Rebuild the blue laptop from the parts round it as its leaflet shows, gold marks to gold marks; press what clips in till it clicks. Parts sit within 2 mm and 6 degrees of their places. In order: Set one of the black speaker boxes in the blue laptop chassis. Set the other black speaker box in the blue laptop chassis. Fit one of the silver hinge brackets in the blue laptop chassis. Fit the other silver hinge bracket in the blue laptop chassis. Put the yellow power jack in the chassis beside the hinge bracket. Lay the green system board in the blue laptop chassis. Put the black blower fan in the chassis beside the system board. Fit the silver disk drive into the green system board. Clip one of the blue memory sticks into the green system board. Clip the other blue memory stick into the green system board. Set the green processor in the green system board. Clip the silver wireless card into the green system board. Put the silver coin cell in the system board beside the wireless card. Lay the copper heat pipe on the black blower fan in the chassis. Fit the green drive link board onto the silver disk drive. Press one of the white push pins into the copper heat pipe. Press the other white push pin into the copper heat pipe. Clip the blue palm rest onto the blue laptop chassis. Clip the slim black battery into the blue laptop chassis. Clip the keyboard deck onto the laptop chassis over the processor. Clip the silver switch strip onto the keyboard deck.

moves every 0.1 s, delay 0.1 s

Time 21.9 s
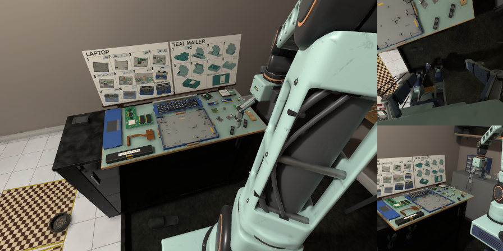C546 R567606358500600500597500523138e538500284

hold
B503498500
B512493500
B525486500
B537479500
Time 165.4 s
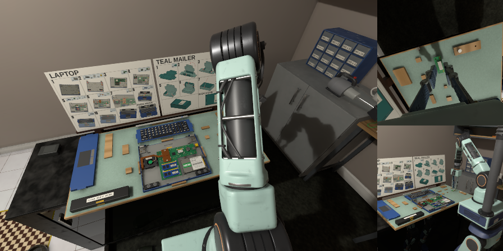C546 R566651398500600500528500404024e529533335

hold
R499504500
R499508500
R500510500
R500509500
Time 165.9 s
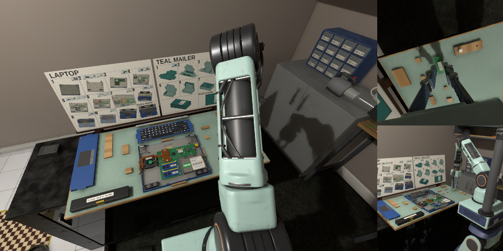C546 R566654398500600500528500404024e529534336

R500507500
R500505500
hold
hold
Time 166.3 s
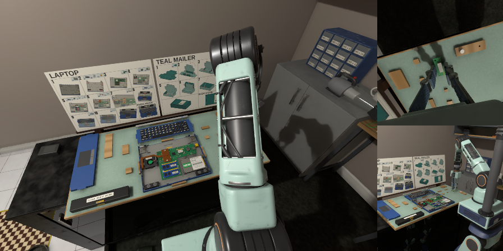C546 R566656398500600500528500404024e529535337

hold
R500500500500500500483
hold
hold
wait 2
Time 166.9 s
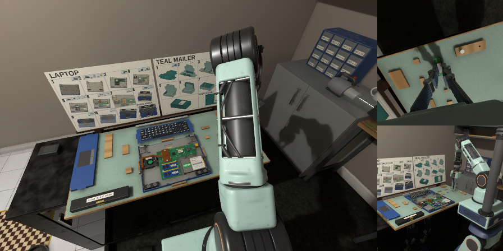C546 R566656398500600500528500404012e529535337

hold
R500498500
R500493500
R495488496
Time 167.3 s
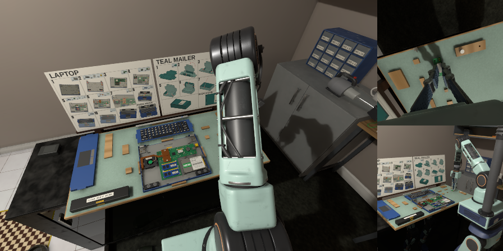C546 R566656398500600500528500404011e529535337

R487484490
R475485483
R464489475499500500500
R458495470
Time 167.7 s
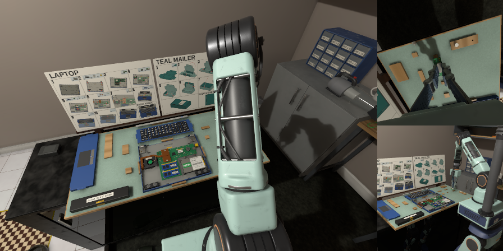C546 R560650394500600501528501404011e525529332

R455498468
R455500468
R455500468
R456499469
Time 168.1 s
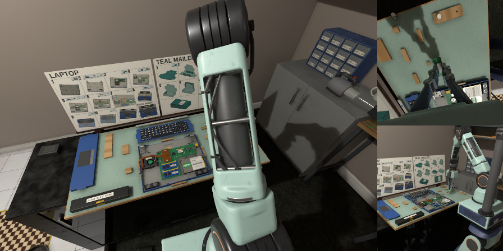C546 R541649380501600500528500404011e516520321

R456499469
R456500468
R456500469
R461501472
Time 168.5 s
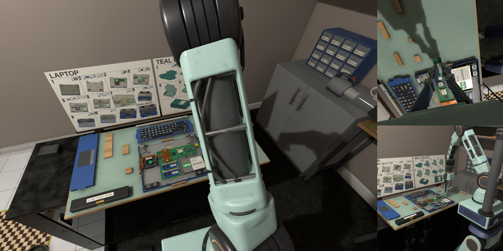C546 R522649367501600500528500404011e508513310

R468502477
R478504485
R488506492
R495507496
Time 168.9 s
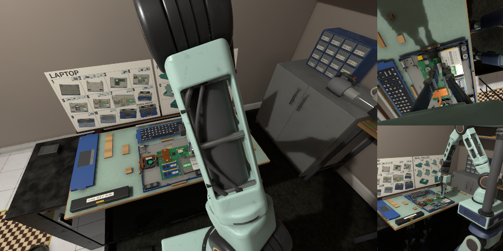C546 R508650357501600500528500404011e503511303

R498505499
hold
hold
R500500500
